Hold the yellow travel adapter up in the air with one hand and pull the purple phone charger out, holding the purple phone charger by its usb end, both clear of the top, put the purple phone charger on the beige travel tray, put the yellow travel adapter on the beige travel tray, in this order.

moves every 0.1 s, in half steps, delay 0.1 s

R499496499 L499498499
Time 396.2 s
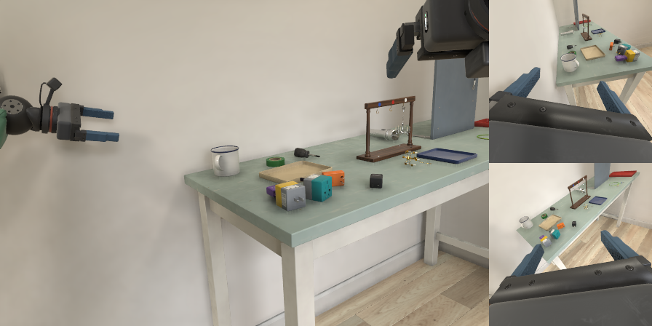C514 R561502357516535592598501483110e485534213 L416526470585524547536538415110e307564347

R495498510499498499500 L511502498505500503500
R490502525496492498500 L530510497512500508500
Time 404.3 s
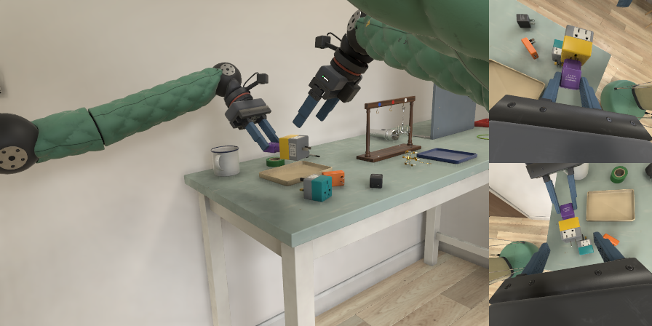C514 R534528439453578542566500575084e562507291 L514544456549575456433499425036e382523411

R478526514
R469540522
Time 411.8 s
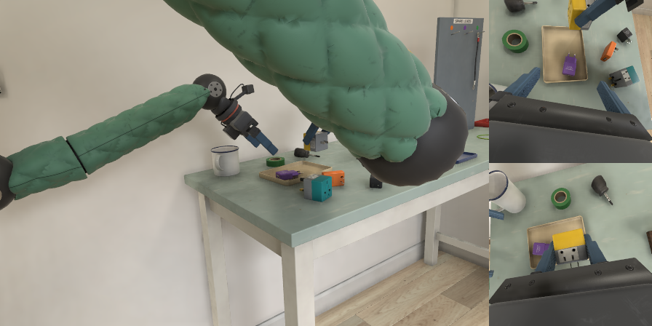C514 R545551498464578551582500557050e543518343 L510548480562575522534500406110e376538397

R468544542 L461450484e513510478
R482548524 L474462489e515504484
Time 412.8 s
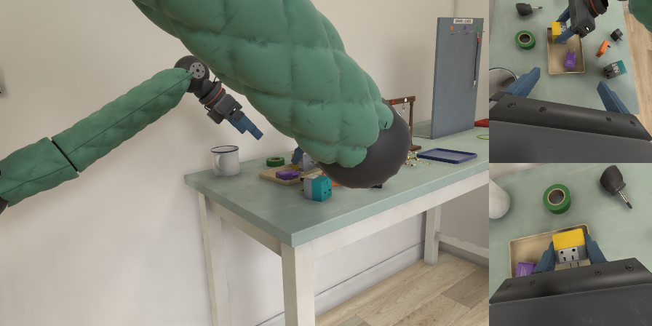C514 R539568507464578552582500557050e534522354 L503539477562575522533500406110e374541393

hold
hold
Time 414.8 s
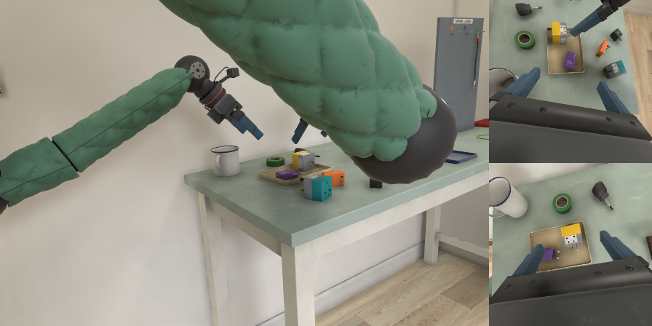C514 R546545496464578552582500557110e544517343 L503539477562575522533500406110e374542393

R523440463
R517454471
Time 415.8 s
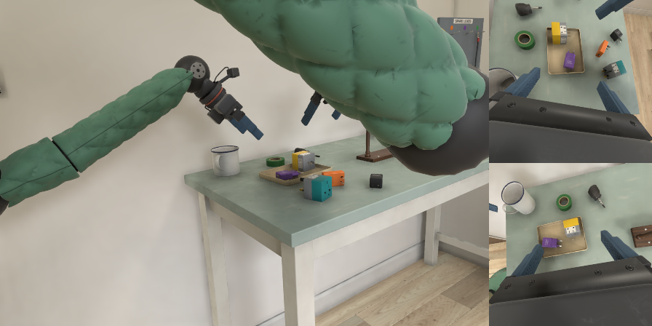C514 R551535490464578552582500557110e549514338 L503539477562575522533500406110e374542393

hold
hold
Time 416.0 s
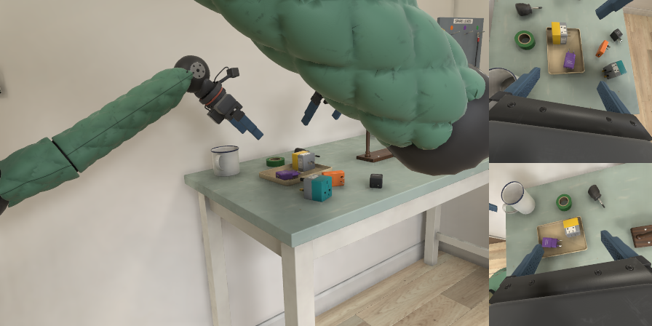C514 R551535490464578552582500557110e549514338 L503539477562575522533500406110e374542393

done
